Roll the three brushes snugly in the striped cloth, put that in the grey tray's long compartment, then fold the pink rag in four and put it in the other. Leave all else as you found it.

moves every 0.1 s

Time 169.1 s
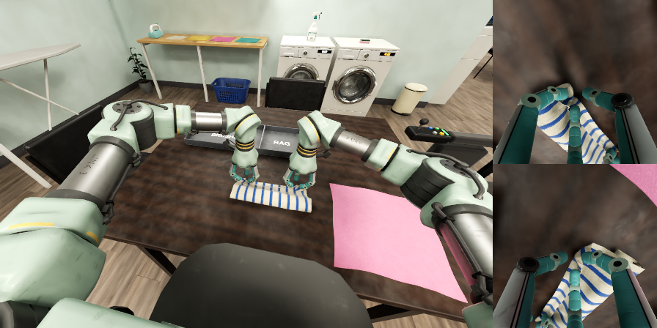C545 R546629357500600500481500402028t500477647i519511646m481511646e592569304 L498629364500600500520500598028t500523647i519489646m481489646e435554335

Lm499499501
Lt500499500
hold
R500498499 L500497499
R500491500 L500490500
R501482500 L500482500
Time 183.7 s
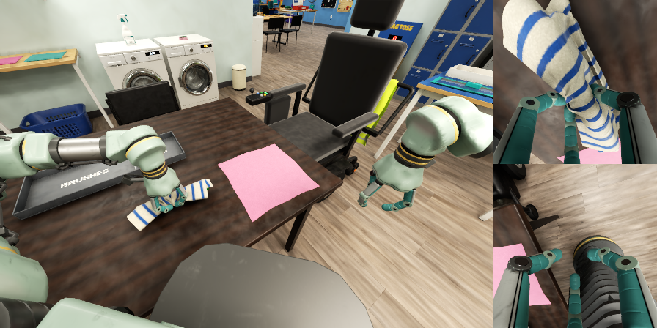C545 R586603321500600500480500402046t500469647i527515646m473515647e632554268 L439623332497600504446495584030t500532648i511485642m490484643e376554303

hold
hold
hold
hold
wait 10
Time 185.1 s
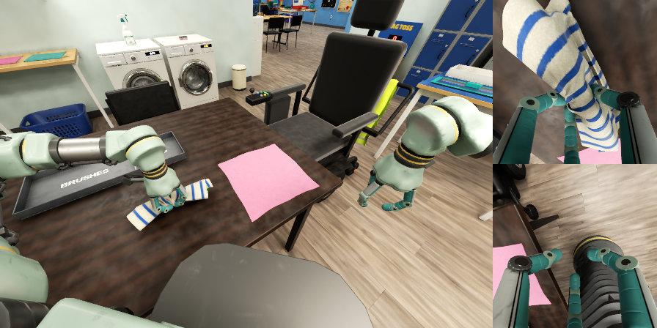C545 R586603321500600500480500402046t500469647i527515646m473515647e632554268 L439623332497600504446495584030t500532648i511485642m490484643e376554303

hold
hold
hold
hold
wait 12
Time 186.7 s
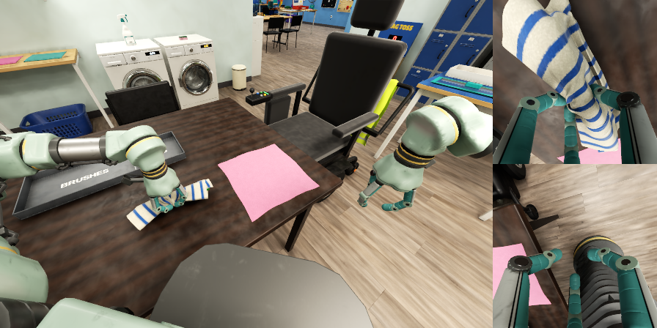C545 R586603321500600500480500402046t500469647i527515646m473515647e632554268 L439623332497600504446495584030t500532648i510485642m490484643e376554303

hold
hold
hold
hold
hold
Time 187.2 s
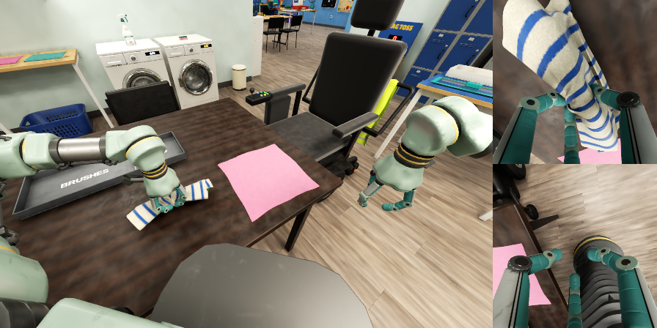C545 R586603321500600500480500402046t500469647i527515646m473515647e632554268 L439623332497600504446495584030t500533648i510486642m490484643e376554303

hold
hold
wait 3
Lt500478493
hold
